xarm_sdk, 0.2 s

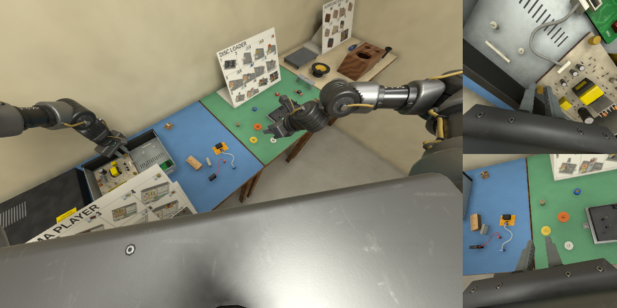R 489 -233 175, 47 33 -82, 58 -82 0, 22. L 554 442 40, 0 0 -100, -86 52 0, 20. Base. Camera 114 -11 701, 47 -8 -88, -17 -99 0
right.set_servo_cartesian([488.8, -232.9, 174.9, 179.8, -35.2, 35.2])
right.set_gripper_position(172)
left.set_servo_cartesian([553.6, 442.2, 39.6, -180.0, -0.2, -121.0])
left.set_gripper_position(151)
base.move(0.0, 0.0, 0.0)

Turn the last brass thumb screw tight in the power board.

right.set_servo_cartesian([488.8, -233.0, 174.8, 179.8, -35.2, 35.2])
left.set_servo_cartesian([552.7, 442.4, 39.4, -180.0, -0.2, -99.5])
